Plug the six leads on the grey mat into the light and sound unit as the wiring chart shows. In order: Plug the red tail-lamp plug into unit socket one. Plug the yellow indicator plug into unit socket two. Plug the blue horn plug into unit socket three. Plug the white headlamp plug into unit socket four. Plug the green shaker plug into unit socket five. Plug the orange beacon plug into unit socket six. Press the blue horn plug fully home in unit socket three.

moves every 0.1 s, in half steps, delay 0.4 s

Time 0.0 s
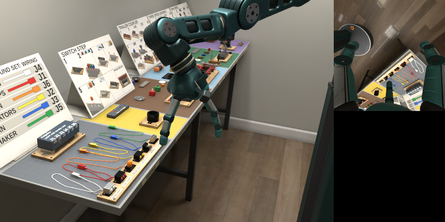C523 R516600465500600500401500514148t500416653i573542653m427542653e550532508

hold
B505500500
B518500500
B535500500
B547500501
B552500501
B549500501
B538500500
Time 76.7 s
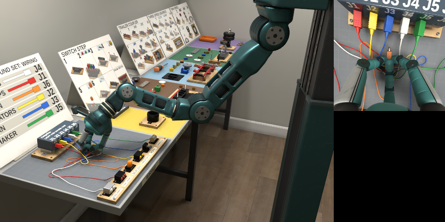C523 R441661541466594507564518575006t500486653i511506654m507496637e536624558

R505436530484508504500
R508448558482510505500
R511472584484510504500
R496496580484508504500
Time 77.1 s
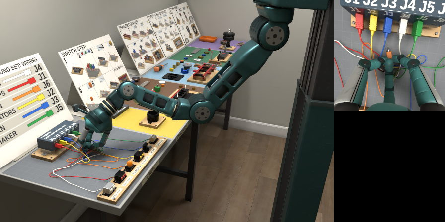C523 R441658541465594504565521573006t500489652i513508654m507496637e536624559

R482512559484508504500
R473518533488506502500
R477516517494504502500
R484508504498502502500
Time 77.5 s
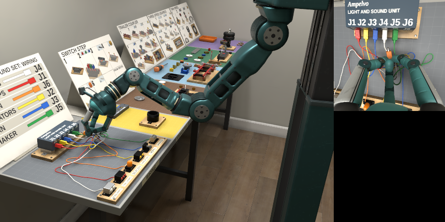C523 R443648552462592495569532565006t500489652i513508654m507496637e538625565

hold
hold
hold
R500504498502510506500
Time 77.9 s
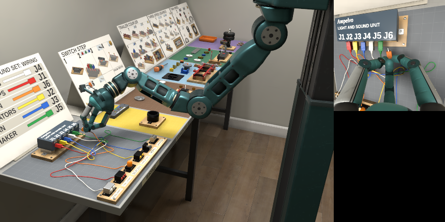C523 R438651561460591488570539560006t500490652i513508654m507496637e537624570

R500506496502520514500
R500508494505524518500
R498506494505524520500
R498506496505524520500
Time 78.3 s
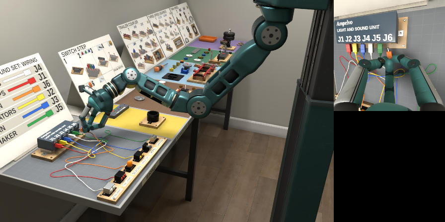C523 R437651561459591489571539559006t500490652i513508654m507496637e536624570

R498508496505524518500
R496504496502518514500
R496504498502510508500
R494502502
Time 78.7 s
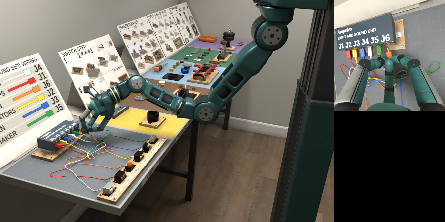C523 R437652560448586498574546549006t500490652i513508654m507496637e543629566

R492502504
R490500504
R490500504
R488498504
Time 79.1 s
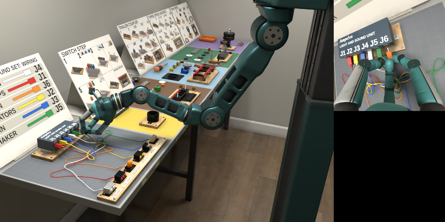C523 R436653560440580507575553540006t500490652i513508654m507496637e548631564

R486498506t500497501i494496497
R484498506t500495502i493496497
R484496506t500493502
R488500502t500493502
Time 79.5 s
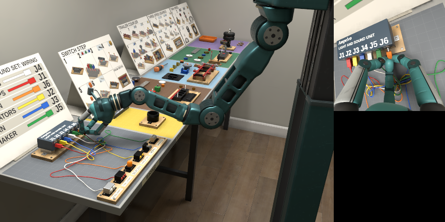C523 R435654560441580507575552540006t500490652i513508654m507496637e546631564

Rt500495502
Rt500498501
Rt500502500
Rt500505499
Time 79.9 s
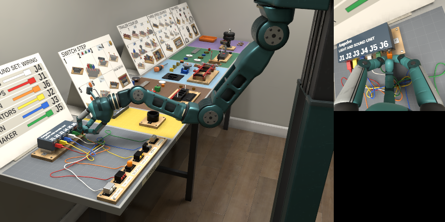C523 R433653562440580507575552540008t500487653i513508655m507496637e545630564

Rt500508498i507504500
Rt500510496i509505499
Rt500511495i509505499
Rt500506496i509505498
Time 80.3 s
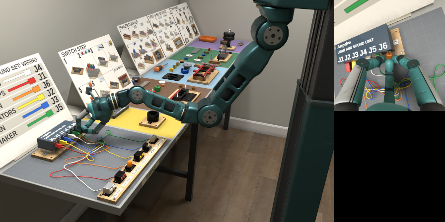C523 R433654562440580508575552540008t500485654i511507654m507496637e545630564

Rt500500499i505503500
Rt500498500i501500500
Rt500498501
Rt500498501i498499500
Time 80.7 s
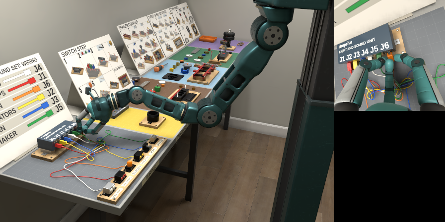C523 R432653561440580507575552540010t500491652i520511653m507496637e545630564

Rt500497502i498499500
Rt500496501
Rt500496501
hold
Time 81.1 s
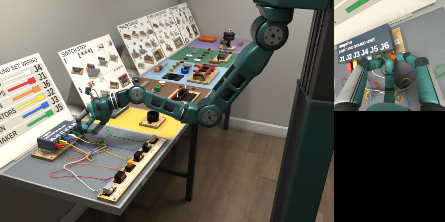C523 R432653561440580507575552540014t500489652i523513653m507496637e545630564

hold
R500496500498492492500
R502494500498482486500t500498501
R506492498497476482500t500499501
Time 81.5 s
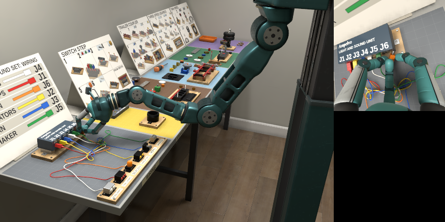C523 R432653562440580507575552540014t500488652i522513653m507496637e545630564

R512492496497476480500t500500501
R518492493495476480500t500500501
R520496493495478482500t500500501
R518502497498482486500
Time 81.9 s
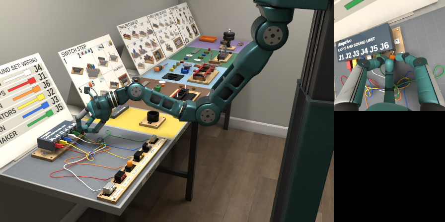C523 R433653562444583503575549544014t500487652i522512653m507496637e543629565

R512504502500490490500t500500499
R506502502500496496500
hold
hold
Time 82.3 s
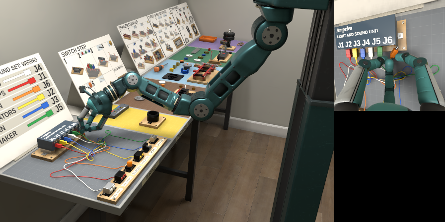C523 R436652560456589493573540556014t500488653i522512653m507496637e538625568

hold
Rt500493500i499499500
hold
Rt500494500
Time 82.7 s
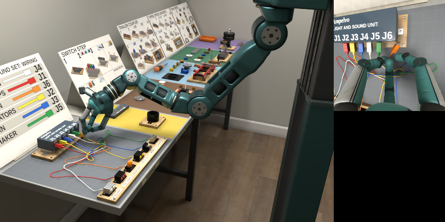C523 R438653560460591490571538559014t500488652i522512653m507496637e537625569

hold
hold
hold
hold
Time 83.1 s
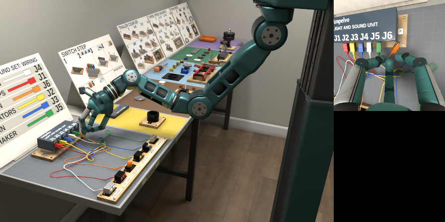C523 R438653560460591491571538559017t500483652i521512653m507496637e537625569

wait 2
R502502504494510506500
R504506508488522512500
R504512510486530514500
R498512510486530514500
R492514506489530516500
R488514502489530516500
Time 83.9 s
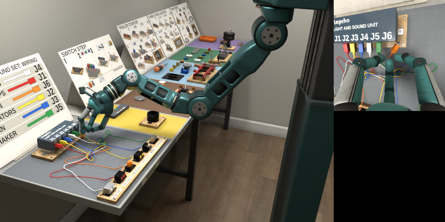C523 R438653560458590490572540557018t500480652i520512653m507496637e538625569

R486514500488530514500
R486514500488528514500
R490512500490522512500
R494508500494512508500
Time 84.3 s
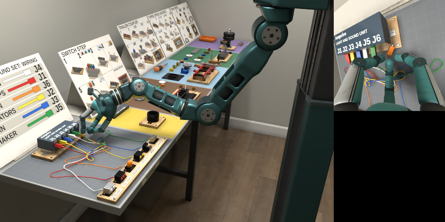C523 R437655563447585492577552536018t500480652i520512653m507496637e545630568

hold
R498502500500502500500
hold
hold
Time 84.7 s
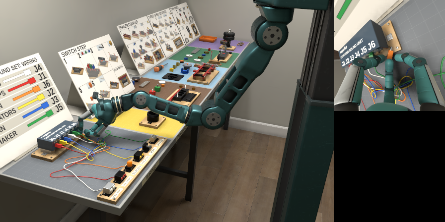C523 R435658563438578496577562517018t500480652i520512653m507496637e549632565

Rt500508500i492495500
Ri490494500
Rt500506500i490494499
Rt500503500i492495499
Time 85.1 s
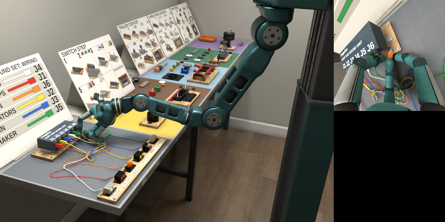C523 R434658563437578497577563514018t500480652i520512653m507496637e549632565

Rt500504499i488493497
Rt500506498i486492496
Rt500508496i484491493
Rt500510494i482490489
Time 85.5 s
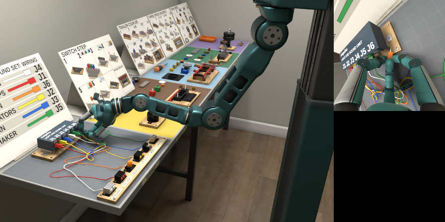C523 R434658563437578497577563514009t500486653i514508654m507496637e549632565

Rt500513493i485491491
Rt500515491i487493491
hold
hold
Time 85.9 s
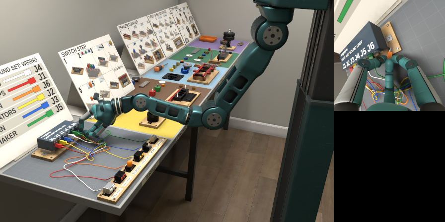C523 R434658563437578497577563514007t500485654i511506655m507496637e549632565

hold
R506498500504490494500
R512498498508478488500
R516494496512470486500
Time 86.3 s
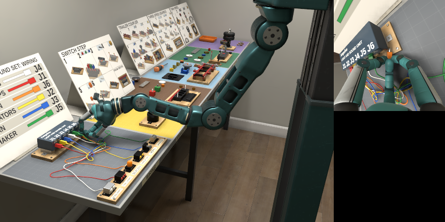C523 R434658563437578497577563514007t500487652i512507655m507496637e549632565

R518492493512470486500
R516486494512470486500
R510480494511472484500
R500476496511472484500
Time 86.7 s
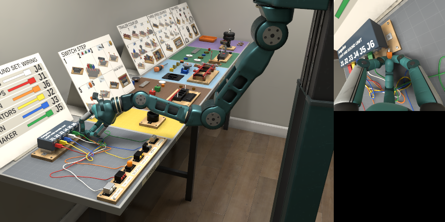C523 R435658563439579496578560519007t500488651i513507655m507496637e548632566

R494478498510472486500
R492482500508478490500
R494488502506488492500
R496494502502494496500
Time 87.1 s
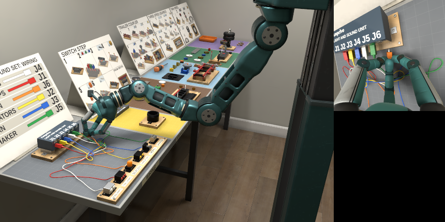C523 R439655561451586491577548543007t500488651i513507655m507496637e544629568

hold
hold
R498500500500502500500
R494502500
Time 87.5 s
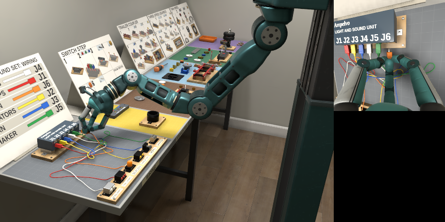C523 R438652561459591489573539557007t500488651i513507655m507496637e537624570

R492502500500502500500
R492502502500502500500
R490500502
R490500502
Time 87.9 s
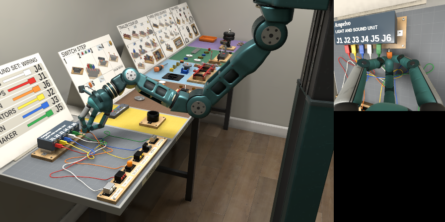C523 R437652561460591489572539557007t500488651i513507655m507496637e536624570

R490500504
R490500504
R488500504
R486500506
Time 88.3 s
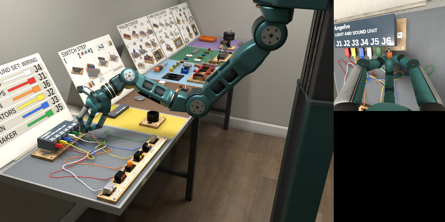C523 R435652561460591489573539556007t500488651i513507655m507496637e535623570

R486500506
R486500506
Rt500498503i493496496
Rt500498504i490494494
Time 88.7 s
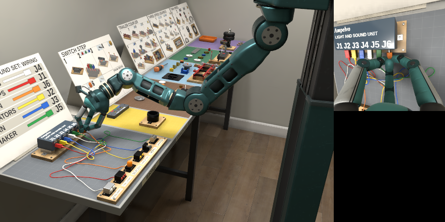C523 R434652562460591489573538556006t500489651i513507654m507496637e533622570

Rt500498505i487492492
Ri485491491
Rt500501501i483490490
Rt500502497i498499496
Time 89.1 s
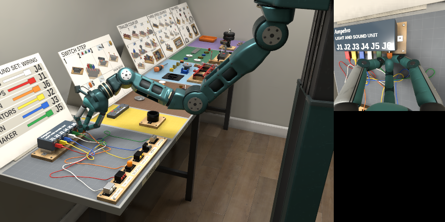C523 R433652562461591489573538556006t500489651i513507654m507496637e532621571

Rt500502495i509505499
Rt500499495i509505499
Rt500500494i509505498
Rt500502495i509505500
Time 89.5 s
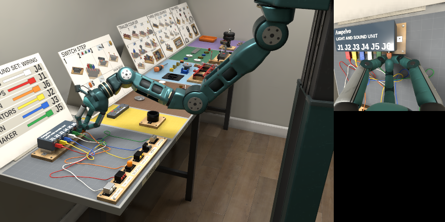C523 R433652562460591489573539556007t500486656i511506653m507496637e532621571

Rt500504498i504502502
Rt500507502i500500503
Rt500507503
hold
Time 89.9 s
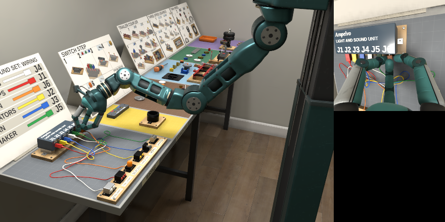C523 R432652563460591489573539556013t500486650i519511651m507496637e532621571

Rt500505499
hold
hold
hold
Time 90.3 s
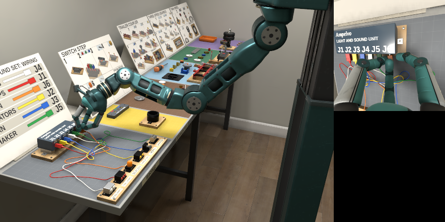C523 R432652562460591489573539556014t500489652i523513654m507496637e532620571

hold
R502500500
R504496498502500500500
R510494496502498500500
R516494494502498500500
R522498491
R526502489502498500500i500500499
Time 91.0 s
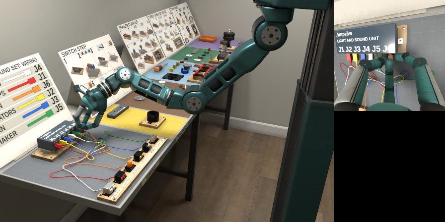C523 R432652562460591490573539556013t500490653i522513654m507496637e532621571

R520508493
R512510498
R504508500
hold
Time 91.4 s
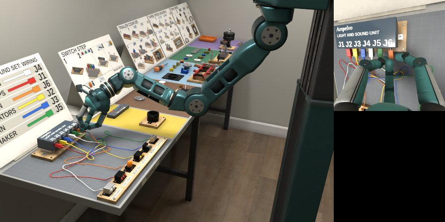C523 R436651561460591490572538558012t500490653i522513654m507496637e534622570

hold
hold
Rt500503499i491495500
Rt500501500i490495501
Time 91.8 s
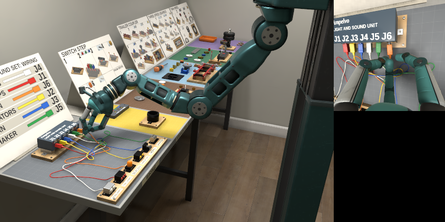C523 R438652560460591491572538558012t500490653i522513653m507496637e537625569

Rt500500499i490494500
Rt500500499i493496499
hold
Rt500501500
hold
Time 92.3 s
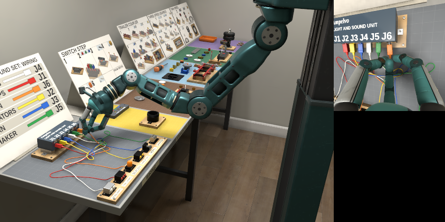C523 R438653560460591491572538558007t500490653i515509654m507496637e537625569

hold
hold
R496500502
R492500506
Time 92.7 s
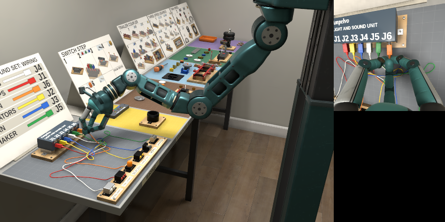C523 R438653560460591491572538558004t500489653i510506653m507496637e537625569

R488500506
R488500504
R488498504
R486496504i499499500
R482496509
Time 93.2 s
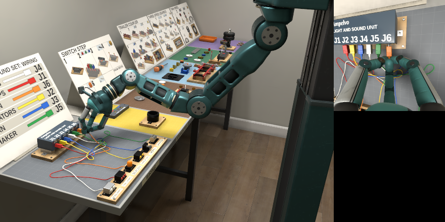C523 R437652561460591491572538558004t500489653i510506653m507496637e536624570

R480496511i498499500
R480496513t500501500
R478496515
hold
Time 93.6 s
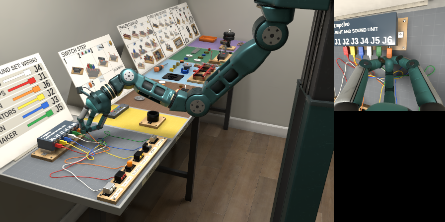C523 R436652561461591490572537559003t500490652i509505652m507496637e535623570

R479498517
hold
R484496510
hold
